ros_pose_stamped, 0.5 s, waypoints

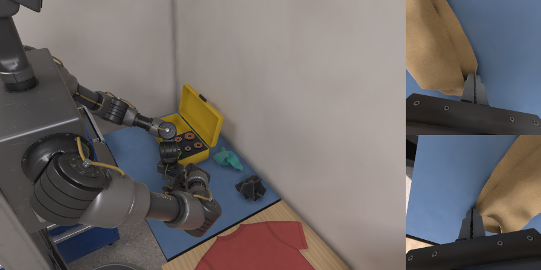R 410 -46 17, 0 2 -100, 80 60 1, 2. L 457 149 16, 2 -2 -100, -61 79 -2, 2. Base. Camera 88 -672 1072, 41 64 -65, 85 -52 3
right_pose: {position: {x: 0.4096, y: -0.0456, z: 0.0174}, orientation: {x: -0.447, y: -0.895, z: -0.009, w: 0.002}}
right_gripper: {position: 0.0019}
left_pose: {position: {x: 0.4565, y: 0.1486, z: 0.0163}, orientation: {x: -0.324, y: 0.946, z: -0.010, w: 0.006}}
left_gripper: {position: 0.0016}
base: {forward: 0.0000, left: 0.0000, turn_left: 0.000}

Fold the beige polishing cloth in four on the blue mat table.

right_pose: {position: {x: 0.4129, y: -0.0594, z: 0.0674}, orientation: {x: -0.510, y: -0.854, z: -0.105, w: 0.004}}
right_gripper: {position: 0.0058}
left_pose: {position: {x: 0.4513, y: 0.1401, z: 0.0663}, orientation: {x: -0.418, y: 0.903, z: -0.095, w: 0.039}}
left_gripper: {position: 0.0000}
base: {forward: 0.0001, left: 0.0000, turn_left: 0.000}
